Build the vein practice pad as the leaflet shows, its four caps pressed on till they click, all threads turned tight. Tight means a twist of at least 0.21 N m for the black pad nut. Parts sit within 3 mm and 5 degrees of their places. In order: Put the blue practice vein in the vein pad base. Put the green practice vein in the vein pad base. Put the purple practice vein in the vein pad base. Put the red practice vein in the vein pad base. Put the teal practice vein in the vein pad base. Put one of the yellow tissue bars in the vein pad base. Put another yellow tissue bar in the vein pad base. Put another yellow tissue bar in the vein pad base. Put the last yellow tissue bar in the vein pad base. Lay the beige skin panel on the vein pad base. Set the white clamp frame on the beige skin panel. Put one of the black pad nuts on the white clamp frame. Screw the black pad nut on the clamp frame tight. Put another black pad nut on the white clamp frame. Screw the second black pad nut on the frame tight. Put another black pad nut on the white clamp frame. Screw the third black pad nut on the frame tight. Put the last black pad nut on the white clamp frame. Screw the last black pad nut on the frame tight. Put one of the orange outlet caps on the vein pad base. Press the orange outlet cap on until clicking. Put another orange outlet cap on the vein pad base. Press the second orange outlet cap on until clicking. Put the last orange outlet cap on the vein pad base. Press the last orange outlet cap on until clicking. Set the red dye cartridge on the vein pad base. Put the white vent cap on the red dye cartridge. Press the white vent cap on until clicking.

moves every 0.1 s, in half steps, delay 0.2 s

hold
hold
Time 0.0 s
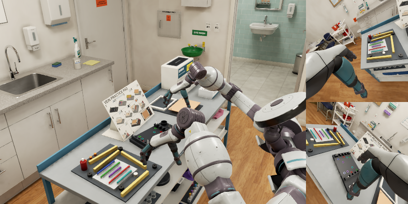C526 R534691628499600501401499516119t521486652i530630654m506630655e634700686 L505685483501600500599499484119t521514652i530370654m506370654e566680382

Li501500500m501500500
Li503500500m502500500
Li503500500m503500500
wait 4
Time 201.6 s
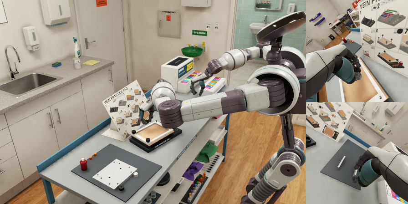C526 R579714721499600500417499556024t521535653i530580655m506580654e709642751 L488725641501600499583500556018t522460653i534422654m509422654e518659541

L554502571e501440582
L538516546e503458560
L522522524e503482536
L505514508
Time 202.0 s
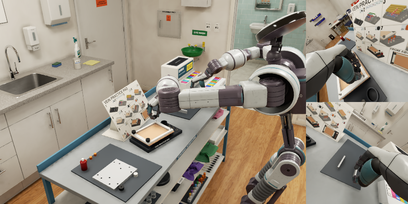C526 R580714721499600500417500556024t521535653i530580655m506580654e709642751 L501726657500600499583500556018t522460653i534422654m509422654e518649560

L502508502
hold
hold
hold
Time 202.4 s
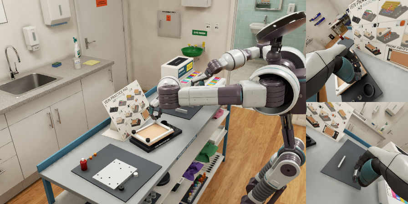C526 R579714721499600500417499556024t521535653i530580655m506580654e709643751 L502729659501600499583500556018t522460653i534422654m509422654e518647564

L498506498
L494510495
L494512495
hold
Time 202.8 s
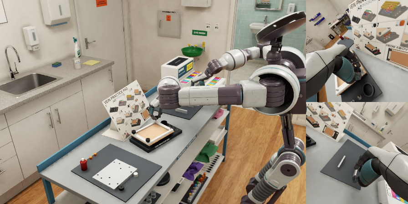C526 R580714721499600500417499556024t521535653i530580655m506580654e709643751 L502729659501600499583500556018t522460653i534422654m509422654e518647564

L500506500
L502506500
L502510500
L500508500
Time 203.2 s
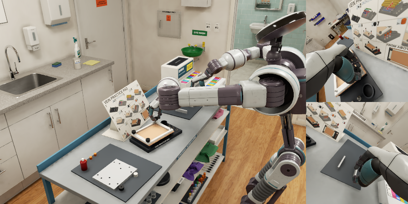C526 R579714721499600500417499556024t521535653i530580655m506580654e709643751 L501731658501600499583500556018t522460653i534422654m509422654e518648564

Lt501484496m499509497
hold
hold
hold
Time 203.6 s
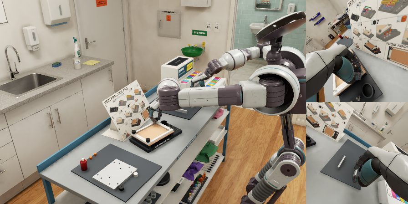C526 R579714721499600500417499556024t521535653i530580655m506580654e709643751 L502732658501600499583500556018t521460653i534422654m509422654e519649564

L500504502t501486496i499506498m500508497
L500510500500504500500t501487496m500507497
L502510500500528500500
L502506498502554502500t500488496e490480455
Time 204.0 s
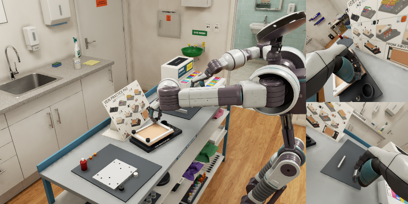C526 R580714721499600500417499556024t521535653i530580655m506580654e709643751 L502732659501600499583500556018t522461653i534422654m509422655e519649564

L502502498502568502500t500487496
L502502498500566500500t501490497i499505498m500506498
L502502500500544500500t500496499i500502499m500502499
Lt500501500i500500501m500499500
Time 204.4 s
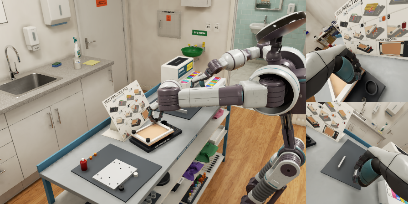C526 R580714721499600500417499556024t521535653i530580655m506580654e709643751 L502734658499600499597501523018t521460653i534422654m509421654e517647557

L500502502502504498500i500499500
Lt500501500m500499500
L500502500t500501500i500499499m500499500
Lt500503500i500497500m500497500
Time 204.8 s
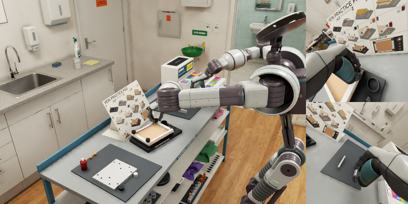C526 R579714721499600500417499556024t521535653i530580655m506580654e709643751 L502734658500600499600500509021t522462653i534420655m509420655e516646552

Lt500508500i500493500m500493500
hold
Li500497500m500497500
L498500500m500501500
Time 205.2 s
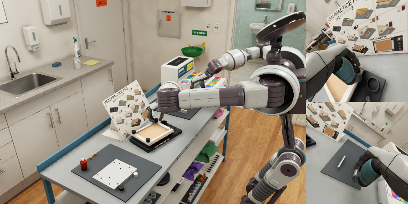C526 R579714721499600500417499556024t521535653i530580655m506580654e709643751 L502734658500600499600500509032t522467653i534415654m509414655e516646551

L488496499e500490502
L478494496m500501500
L477494484500498500500
L481502470498496500500
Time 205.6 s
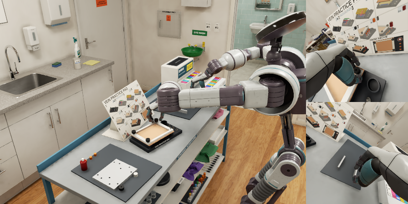C526 R580714721499600500417499556024t521535653i530580655m506580654e709643751 L501734658500600499600500509036t521470653i534414654m509414655e516645551

L473502467500496500500
L464502479500496500500t498496500
L456502494500494500500t499493500
L457500514t501491500e500496518
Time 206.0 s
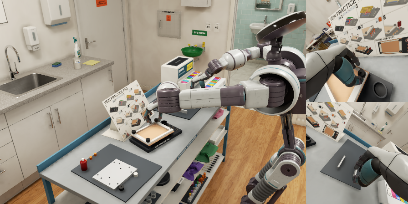C526 R580714721499600500417499556024t521535653i530580655m506580654e709643751 L496733654501600499599499511042t521476654i534414654m509414655e516644548

L471500534500496500500t505491499e501496536
L490500545500496500500t507493499
L516502544500494500500t507499500
L533502533500494502500t506504501
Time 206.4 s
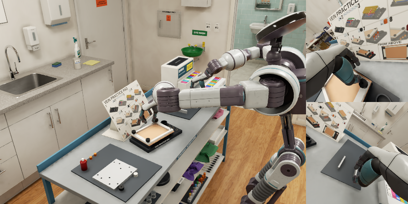C526 R579713721499600500417499556024t521535653i530580655m506580654e709643751 L489733655501600499599499514033t516467653i534414654m509414655e516644549

L545502516t504507502
L543502496500496502500t501507501
L534500479500496500500t498507501e499496488
L521500468500494500500t497505500e498494478
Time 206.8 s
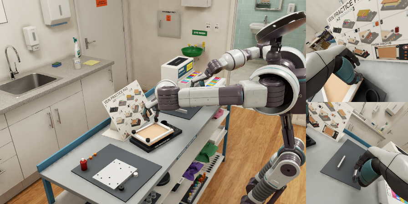C526 R580714721499600500417499556024t521535653i530580655m506580654e709643751 L494733662501600499599500517031t526465653i534414654m509414655e517646556

L503500462t496503500e497494470
L489502463500496498500t496501500e497498468
L473500469500496498500t496498500
L462498481500496500500t497496500
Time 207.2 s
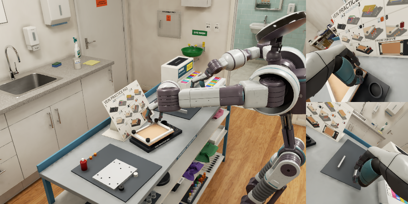C526 R580714721499600500417499556024t521535653i530580655m506580654e709643751 L499734655500600499598500520040t524474654i534414654m509414655e517645553

L458500500500496500500t499493499
L460500519500496500500t501492499
L475500538500494500500t504492499
L492500547t508494500e506500551
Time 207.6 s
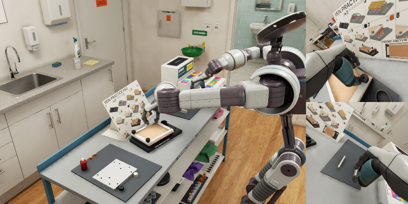C526 R580714721499600500417499556024t521535653i530580655m506580654e709643751 L492734652501600499597499523040t515474653i534414654m509414655e516645549

L518502546500496500500t509499501e506500547
L535502533500496502500t508505501e505502537
L545504512500494502500t504508501e502508518
L543502494t500510502e500504504
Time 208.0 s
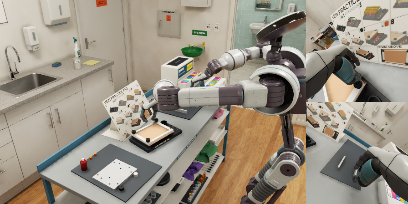C526 R579714721499600500417499556024t521535653i530580655m506580654e709642751 L491733660501600499597499526027t523461652i534414654m509414655e517645556

L530498477500496500500t497508501
L517500467500496500500t497505501
L501502464500496498500t496502500
L487502465500496498500t496500500
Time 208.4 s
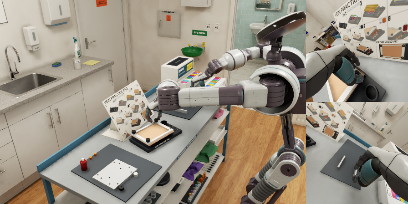C526 R580714721499600500417499556024t521535653i530580655m506580654e709643751 L498733658500600499596500529038t526472654i534414654m509414655e517646557

L470500471500496500500t496497500
L461500485500496500500t497495499
L456500502500496500500t499493499e499494508
L460500523500494500500t503491499
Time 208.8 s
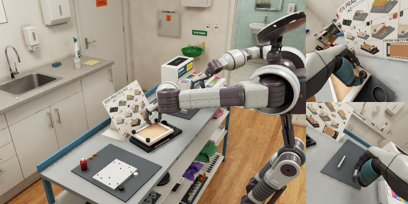C526 R580714721499600500417499556024t521535653i530580655m506580654e709643751 L497734652501600500595500531043t521477654i534414654m509414655e517646551

L476498540t506492499
L498500548500494500500t510495500
L522502544t509501501
L535502531500496500500t506506502
